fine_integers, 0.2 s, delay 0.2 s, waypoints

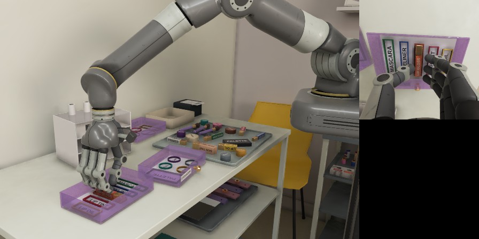R 607 397 52, -3 4 -100, 15 99 3, 21, tips 0 -23 176, 30 22 178, 0 21 178, -30 22 178. Base. Camera 91 1086 460, 38 -88 -26, -92 -40 1
60726,39722,5231,-2328,-31005,-519,2145,0,-2340,17613,3034,2195,17821,0,2135,17815,-3035,2150,17813,0,0,0

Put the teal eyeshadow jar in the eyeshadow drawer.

60661,39623,8200,-2332,-30986,-493,2116,0,-2276,17591,3034,2139,17820,0,2149,17810,-3034,2025,17801,-8,0,0
